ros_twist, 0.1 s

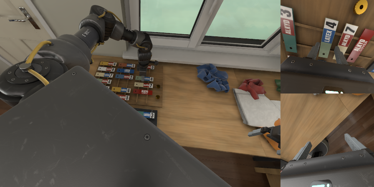R 517 -357 895, 0 0 -100, 0 -100 0, 110. L 529 371 777, -1 0 -100, -84 -55 1, 50. Head 40 60. Camera 102 43 1458, 38 32 -87, 64 -77 0

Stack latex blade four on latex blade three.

right_twist: {linear: {x: 0.000, y: 0.000, z: 0.000}, angular: {x: 0.00, y: 0.00, z: 0.00}}
right_gripper: {position: 0.110}
left_twist: {linear: {x: -0.003, y: 0.005, z: -0.003}, angular: {x: 0.03, y: -0.02, z: -0.10}}
left_gripper: {position: 0.050}
head: {pan: 0.00, tilt: 0.00}
